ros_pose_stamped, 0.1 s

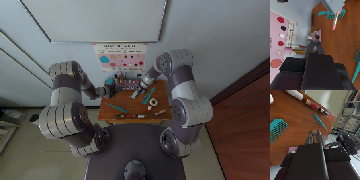R 372 4 901, -26 51 -82, -48 67 57, 14. L 440 107 903, 50 -70 -51, -64 10 -76, 15. Base. Head 0 57. Camera 12 1 1551, 54 0 -84, 0 -100 0
right_pose: {position: {x: 0.3720, y: 0.0041, z: 0.9006}, orientation: {x: 0.281, y: -0.912, z: -0.294, w: 0.052}}
right_gripper: {position: 0.0143}
left_pose: {position: {x: 0.4396, y: 0.1072, z: 0.9032}, orientation: {x: -0.453, y: 0.740, z: -0.496, w: 0.032}}
left_gripper: {position: 0.0148}
base: {forward: 0.0000, left: 0.0000, turn_left: 0.000}
head: {pan: 0.001, tilt: 0.998}

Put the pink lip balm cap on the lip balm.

right_pose: {position: {x: 0.3752, y: 0.0057, z: 0.9201}, orientation: {x: 0.108, y: -0.950, z: -0.278, w: 0.090}}
right_gripper: {position: 0.0004}
left_pose: {position: {x: 0.4347, y: 0.0765, z: 0.8813}, orientation: {x: -0.543, y: 0.636, z: -0.547, w: 0.039}}
left_gripper: {position: 0.0000}
head: {pan: 0.003, tilt: 0.997}
